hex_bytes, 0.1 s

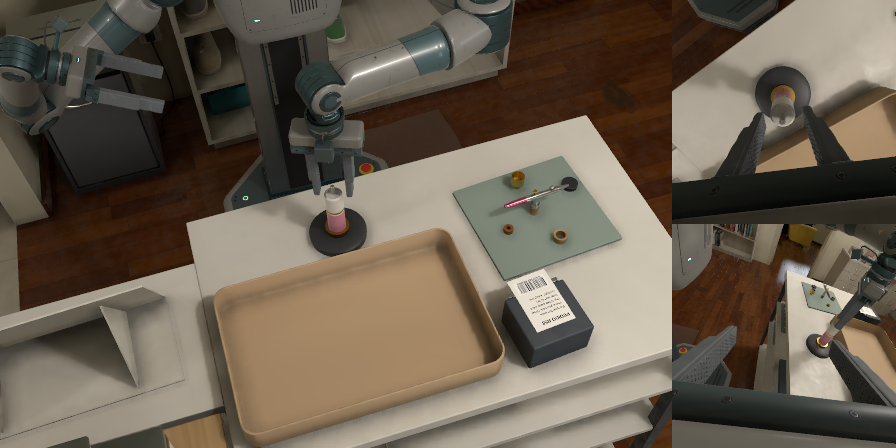R -434 1034 1138, 90 44 9, 20 -22 -95, 128. L -96 1159 965, 0 100 -1, 99 0 -14, 52. Base. Camera 2189, -6 80 60, 100 8 0

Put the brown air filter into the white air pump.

8008008008008008000007F68A079E8017F564197E800800800
